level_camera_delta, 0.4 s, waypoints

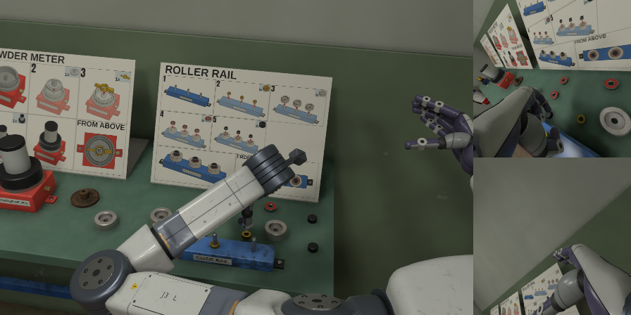R 347 461 793, -94 -4 35, 34 -31 89, 96, tips 15 -12 123, 21 106 124, 4 106 125, -13 107 122, -28 104 102. L 6 690 766, 0 100 0, 67 0 -75, 18, tips 17 -24 107, 17 -70 108, 7 -44 71, -10 -40 63, -22 -40 56. Base. Camera 1640, 1 57 82, 100 -2 0

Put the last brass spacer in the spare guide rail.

R500500499500500500500 L527543524500497500499t500500500i500499500m500500503r500500502l501501503 B500500500
